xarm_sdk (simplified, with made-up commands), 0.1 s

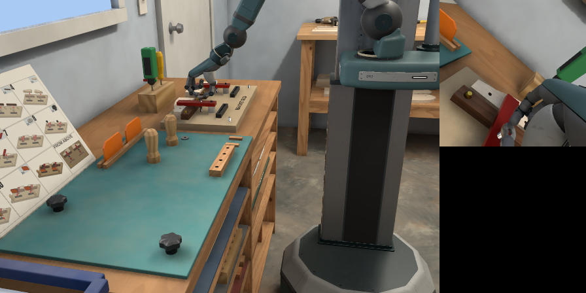R 71 -569 874, 4 -4 -100, -4 -100 4, 10, tips 17 26 107, 18 59 109, 6 45 65. Base. Camera 1412 -163 1284, -89 -23 -39, -23 97 -3
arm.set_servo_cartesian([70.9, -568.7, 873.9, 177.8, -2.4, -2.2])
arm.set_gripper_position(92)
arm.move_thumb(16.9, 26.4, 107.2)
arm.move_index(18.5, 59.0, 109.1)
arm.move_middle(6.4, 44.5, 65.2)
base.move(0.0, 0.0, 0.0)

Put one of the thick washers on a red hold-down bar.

arm.set_servo_cartesian([70.3, -567.5, 872.9, 177.9, -2.3, -2.3])
arm.set_gripper_position(0)
arm.move_thumb(17.1, 29.1, 105.7)
arm.move_index(19.4, 53.6, 106.5)
arm.move_middle(6.4, 44.6, 65.1)
